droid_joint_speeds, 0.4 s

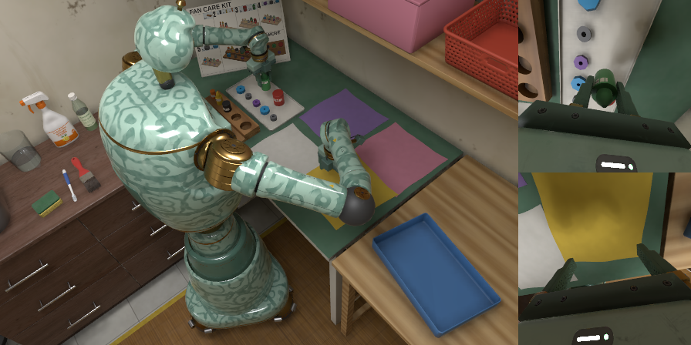R joints 66 54 -84 115 -143 98 -148, 390 -242 121, 0 0 -100, 0 -100 0, 110. L joints 71 46 -84 77 -130 89 -83, 523 324 100, 1 0 -100, 100 1 1, 39. Torso joints 380. Base. Camera -168 -846 1237, 27 56 -79, 80 -59 -14

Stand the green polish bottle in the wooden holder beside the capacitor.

[0.00, 0.00, 0.00, 0.00, 0.00, 0.00, 0.00, 0.00, -0.12, 0.38, -0.03, 0.81, -0.16, -0.01, 0.46, 0.67, 0.000, 0.000, 0.000, 0.000]
